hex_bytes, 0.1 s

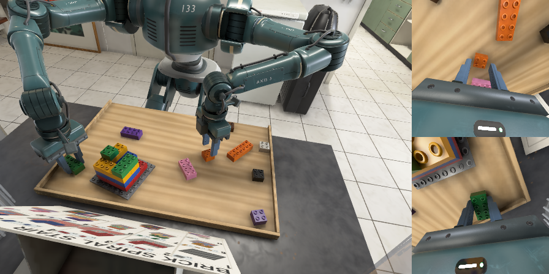R -333 519 403, 0 100 0, -51 0 -86, 31. L 52 491 476, 1 100 1, 47 0 -88, 41. Base. Camera 549, 6 69 72, 100 -8 0

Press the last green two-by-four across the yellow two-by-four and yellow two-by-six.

8367FA7648027FF7F2D6F800800800800800800A18800800800
